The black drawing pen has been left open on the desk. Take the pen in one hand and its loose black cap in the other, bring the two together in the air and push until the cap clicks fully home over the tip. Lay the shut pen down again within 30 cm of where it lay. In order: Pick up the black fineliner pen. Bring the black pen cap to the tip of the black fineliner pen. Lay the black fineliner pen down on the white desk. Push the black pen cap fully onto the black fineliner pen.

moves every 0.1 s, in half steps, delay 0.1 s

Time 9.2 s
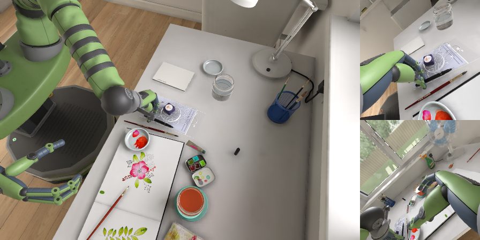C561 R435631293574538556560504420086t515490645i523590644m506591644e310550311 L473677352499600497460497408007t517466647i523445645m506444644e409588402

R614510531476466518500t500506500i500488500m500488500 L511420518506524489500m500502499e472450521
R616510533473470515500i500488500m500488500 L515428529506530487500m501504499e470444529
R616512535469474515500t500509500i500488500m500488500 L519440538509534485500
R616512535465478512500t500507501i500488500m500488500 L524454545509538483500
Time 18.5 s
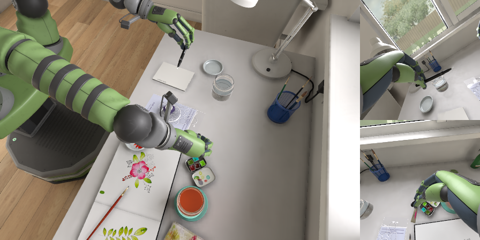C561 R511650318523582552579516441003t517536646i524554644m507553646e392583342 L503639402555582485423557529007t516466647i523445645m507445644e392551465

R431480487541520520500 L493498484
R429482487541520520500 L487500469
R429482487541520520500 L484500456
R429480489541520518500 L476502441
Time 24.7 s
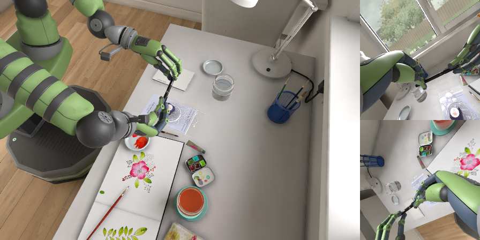C561 R486643344531526592533588464003t517536646i524555644m507553646e379568340 L493641369555582482424558529009t516468647i523444645m507444644e392553445

Lt499506500i500497500m500498500
Lt499506500i500499500
Lt499505500
hold
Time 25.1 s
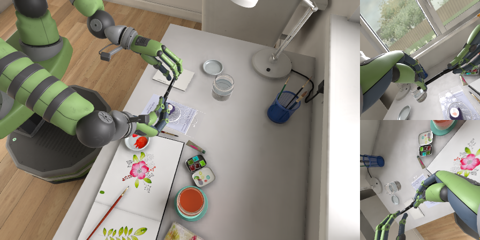C561 R486643344531526592533588464003t517536646i524555644m507553646e379568340 L493641369555582482424558529018t516474647i523440644m507440644e392553445

hold
hold
Lt500501499
Li500501500
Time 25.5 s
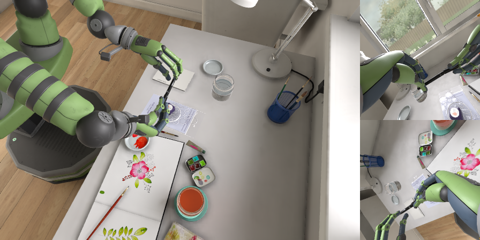C561 R486643344531526591533588464003t517536646i524555644m507553646e379568340 L493641369555582482424558529021t515476647i523440644m507440644e392553445

hold
hold
L500500500498500502500
L502504500496502501500
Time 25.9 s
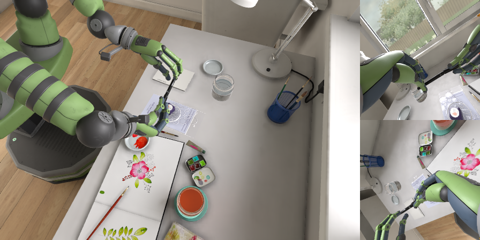C561 R486643344531526591533588464003t517536646i524555644m507553646e379568340 L493641369555582482424558529020t515476647i523441644m507440644e392553445

L504510501493504503500
L506516501491506503500
L506516501491508503500
L506514501491506503500
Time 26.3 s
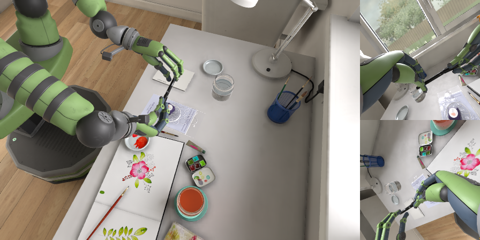C561 R486643344531526591533588464003t517536646i524555644m507553646e379568340 L493643368554582479423558528020t515476647i523441644m507440644e394554446

hold
hold
hold
hold
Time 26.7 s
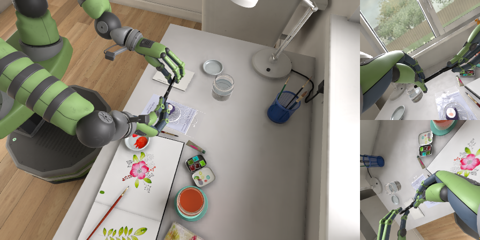C561 R486643344531526591533588464003t517536646i524555644m507553646e379568340 L494645368552581475423558528020t515476647i523441644m507440644e397555447

hold
Lt501488499i501507500m500508501
Lt503480499
Lt502483499i500508500m500508500
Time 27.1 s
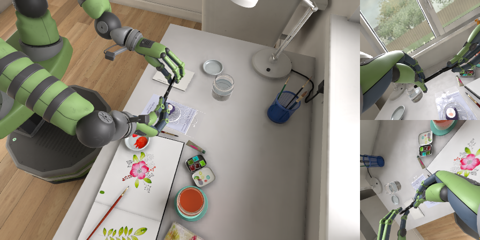C561 R486643344531526591533588464003t517536646i524555644m507553646e379568340 L494645368552581475423558528016t516473646i524443644m507442644e397555447

Lt503479498i498508499m499510497
Lt504473496i498509498m499511496
Lt504472496i498510497m499511496
Lt504475496i498511496m499512495
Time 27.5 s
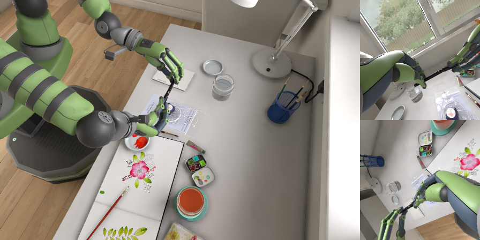C561 R486643344531526591533588464003t517536646i524555644m507553646e379568340 L494645368552581475423558528005t517465646i525444647m506445647e397555447

Li497512496m499513494
Li497513496
hold
hold
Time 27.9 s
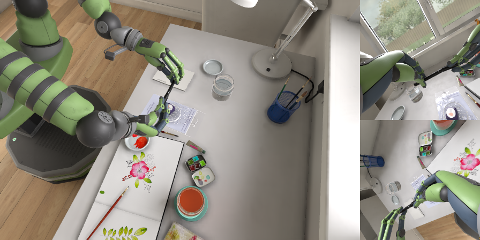C561 R486643344531526591533588464003t517536646i524555644m507553646e379568340 L494645368552581475423558528005t517463646i525443647m506444648e397555447

Rt500505500i499496499m500498499
Rt500499500i500499500m500499500
Ri500501500m500501500
Rt500499500i500502500m500502500
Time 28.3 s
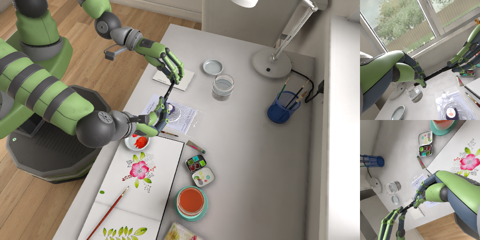C561 R486643344531526591533588464005t517535646i524555645m507554646e379568340 L494645368552581475423558528005t517463646i525443648m506444648e397555447

Rt500498500i500503499m500503499
Rt500497500i500503499m500503499
Rt499489501i500508500m500507499
Rt498489501i499507500m499506499
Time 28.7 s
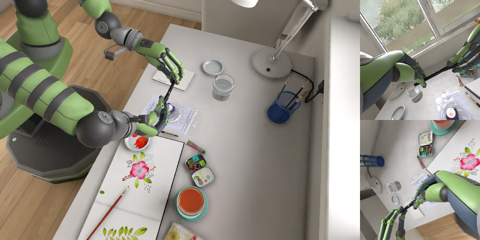C561 R486643344531526592533588464010t517533646i525558644m507557646e379568340 L494645368552581475423558528005t518463646i525443648m506444648e397555447

Ri499504500m499503499
Rt499496500i499499500m499500499
Ri499497500
R498498500i500496500
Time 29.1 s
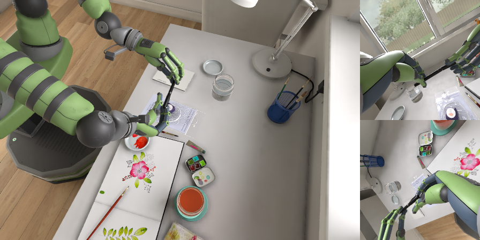C561 R486643344531526592533588464026t516522647i524564644m506562644e379568340 L494645368552581475423558528004t518463646i525443648m506444647e397555447

R495498493t499500500
R491500480i500499500
R487502471507498497500
R489506470518498493500e508516465
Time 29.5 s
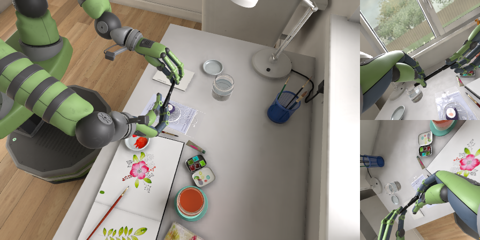C561 R485643343531526592533588464025t515521647i523561644m506561644e379568339 L494645368552581475423558528004t518463646i525443648m506444647e397555447

R491508472528498489500
R496508475537498484500
R498508479539496485500
R499508484537498484500
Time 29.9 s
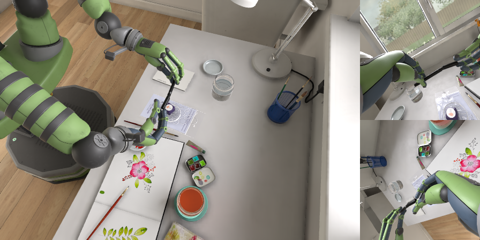C561 R484643338531512594537590476025t515521647i523561644m506561644e380571332 L494645368552581475423558528004t518463646i525443648m506444647e397555447

R498506489528498489500
hold
hold
R498498502502500498500
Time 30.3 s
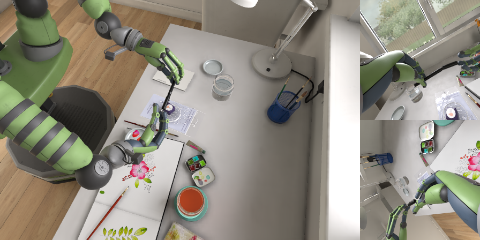C561 R484644336530493595544590493025t515521647i523561644m506561644e382576324 L494645368552581475423558528004t518463646i525443648m506444647e397555447

R498498500
hold
hold
hold
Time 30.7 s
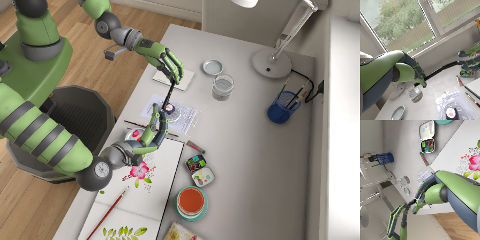C561 R484644336530491595544589494025t515521647i523561644m506561644e382576324 L494645368552581475423558528004t518463646i525443648m506444647e397555447

Rt500502500i500496500m500496500
Rt500504500i500494500m500494500
Ri500494500m500494500
Rt500504500i500494500m500494500
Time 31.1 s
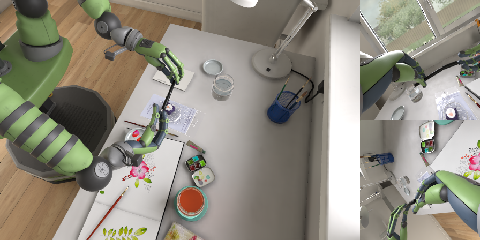C561 R484644336530492595544589494020t515523647i523557644m506558644e382576324 L494645368552581475423558528004t518463646i525443648m506444647e397555447

Rt500504500i500494500m500494500
Ri500494499m500494499
Rt500503499i500494499m500494499
Rt500503500i500495500m500494500
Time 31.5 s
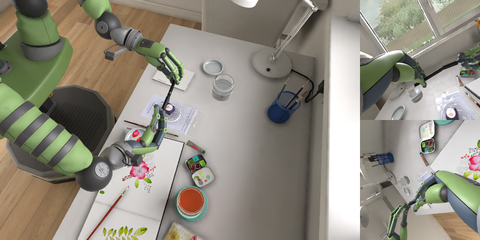C561 R484644336530492595544589494007t515527647i523550644m506550644e382576324 L494645368552581475423558528004t518463646i525443648m506444647e397555447

Rt500504499m500496500
Rt500505499
hold
Rt500505500
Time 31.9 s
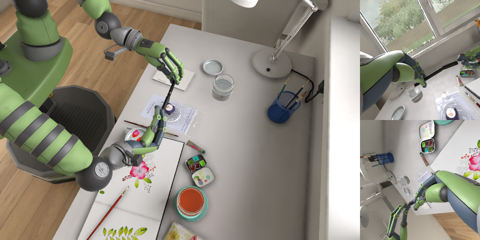C561 R484644336530492595544589494000t515532646i523545644m506545644e382576324 L494645368552581475423558528004t518463646i525443648m506444647e397555447

R500498502500498500500t500502500i499498499m500499500
R504498501498494502500t500504500i499497498m500498499
R510500500496490501500
R515500497495486503500m500499499
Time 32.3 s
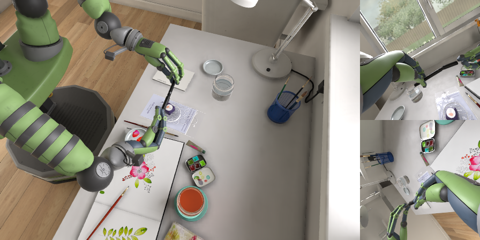C561 R484644336528492596544590494000t515534646i523545644m506544644e383577324 L494645368552581475423558528004t518463646i525443648m506444647e397555447

R517502497495486503500
R512500502498488502500
R506498509
R504496511
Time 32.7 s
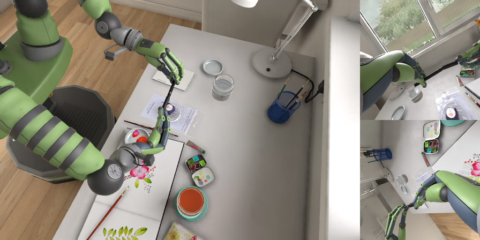C561 R487644335521495598543590496000t515534646i523545643m506545644e387581323 L494645368552581475423558528004t518463646i525443648m506444647e397555447

R502492511
R504492511 L498498500
R502494511 L497498495
R502496511t501513499i498492497m500496498 L495498493
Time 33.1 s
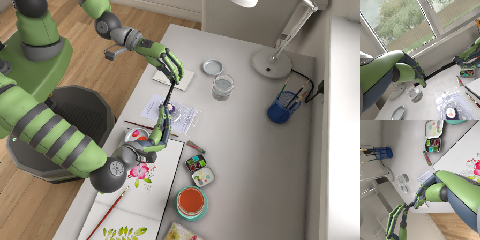C561 R487643337520495598543590496000t515534646i523545643m506545644e387582324 L494645368552581475423558528004t518463646i525443648m506445647e397555447

R502498511t501511499i498493497 L496498491
R501498514t501506500i499496499m500498500 L494496489
R501498514 L494496489
R501498514 L492496488500502500500
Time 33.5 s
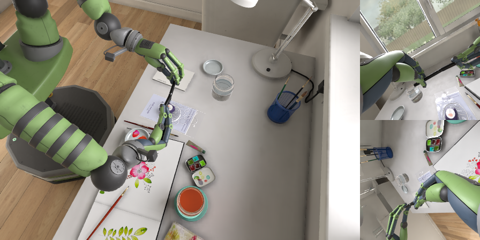C561 R488644338521495598543590496000t515534646i523544644m506542642e387582324 L494645368552581475423558528004t518463646i525443648m506445647e397555446

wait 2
R501498514
R501498516t501508499i499496498 L492496488
Rt501509499
Rt501511500i499495498m500500501
R501496516t501512499
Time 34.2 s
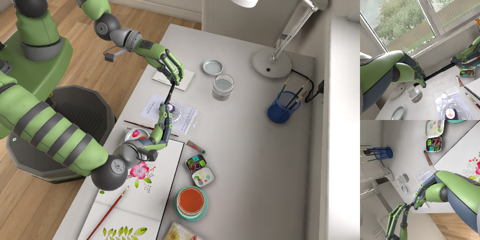C561 R488644338521495598543590496000t515533646i523543643m506541641e387582324 L494645367552582476423558528004t517463646i525443648m506445647e396555446

Rt501513499i498495497
Rt501514499i498494497m500499500
Rt501515499
Rt501516499i498493497
Rt501517498m500498500
R500496512t501517498i497492496 L491496492
R497496504t501518498 L492496497
R495496495t502520498i497491495m500497499 L496496501
R494496489e504506501 L497498506
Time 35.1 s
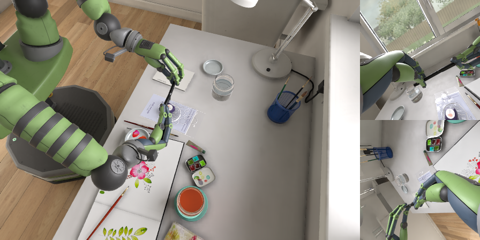C561 R488644338521495598543590496000t515534646i523542643m506542642e387582324 L494645367552582475423558528004t517463646i525443648m506445647e396555446

R494498487t501515498i498492496m500497499e504506501 L501498508
Rt501511499i499494497m500497499e504506501
R495498495t501512499i498494497
Rt501513499
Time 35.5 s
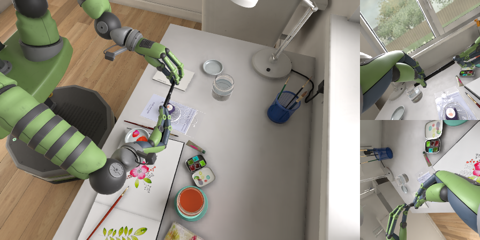C561 R487643336520495598543590496000t514535646i523543644m506543643e387582324 L494645368552582475423558529004t518463646i525443648m506445647e396555447

Rt501514498i498493496
Rt502516498i498492495m499496497
hold
Rt501511499i498495497m499497498
Rt500504500i499498499m500499500
Rt500501500i500499500m500500501
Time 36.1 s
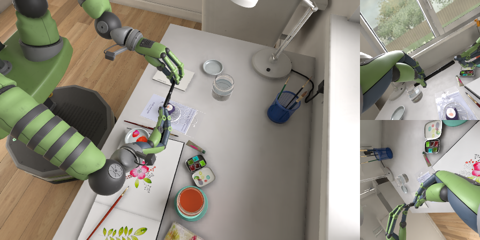C561 R487643335520495598543590496000t514536646i524544643m506544643e387582324 L494645368552582475424558529004t518463646i525443648m506445647e397555447

R498498500t500501500i500499500m500501500
R497498493t500491501i501510502m500510502
R493496482t500476501i502526502m500530504
R489494461498500500500t500468500i501529501m500532501 L500500500
R484492444496500499500t500472498i500525499m500521498 L509504497502500502500
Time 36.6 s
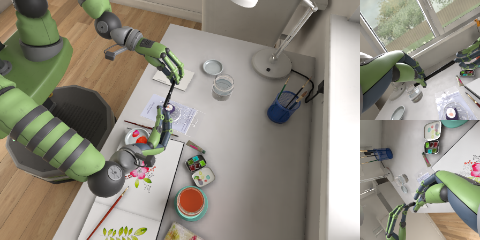C561 R486643334520495598543590496028t514520647i525562646m506565647e387582323 L494645368552582475424558529004t518463646i525443648m506445647e397555447

R479486437489498496500t501485498i498515498m500512497 L530514489503502507500
R478480443481496492500 L556528482506502511500
R476472451470494486500 L582542474509502518500
R477468457462494485500i499501500 L597550469511504520500
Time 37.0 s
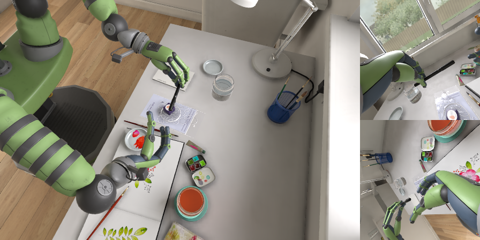C561 R483642324519501598546588490067t515500645i524582644m506582644e385582320 L500648366548584476421554530004t518463646i525443648m506445647e399557445

R477466461459492482500 L604554464510504522500
R476466463459492482500 L606556466510504522500
R476466465459492482500 L606558464512504523500
R474466465459494482500e471462523 L602556466512504523500
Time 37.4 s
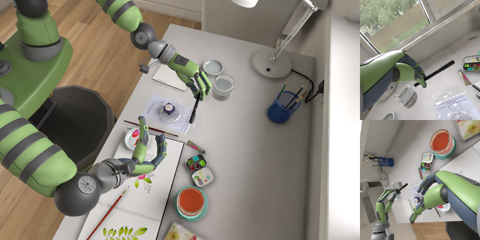C561 R480638317516522596555579473068t515500645i523583644m506583644e381576321 L517658361536591481415540535004t518463646i525443648m506445647e408567431

R475466467457492482500e469462525 L587556467512506523500
R475466467456492484500e469462525 L570556472512506523500
R475466467456492484500e466462520 L553560479512506525500
R474466467458492484500 L541564485514504525500
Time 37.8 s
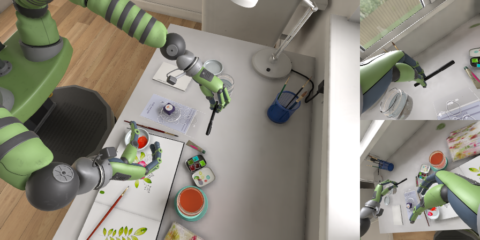C561 R476634311516543589564564458068t515500645i523583644m506583644e375569325 L531668356522597487412525540004t518463646i525443648m506445647e412585409

R473468469459492482500 L530560489512502523500
R473468469459492482500 L522552492509502516500
R475468469457492482500 L511540496
R475468469457494482500 L504528501
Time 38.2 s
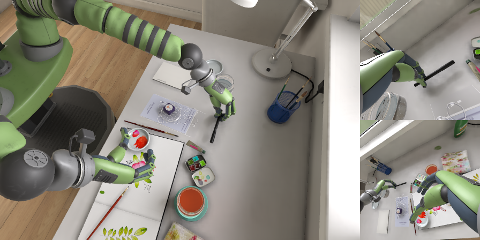C561 R472630304517562577571546447068t515500645i523583644m506583644e368562327 L535679354509599494410511543004t518463646i525443648m506445647e420604403

R475468469459492482500 L500518502
R475470471460494485500 L500512502
R478476476466494488500
R482480485475496491500
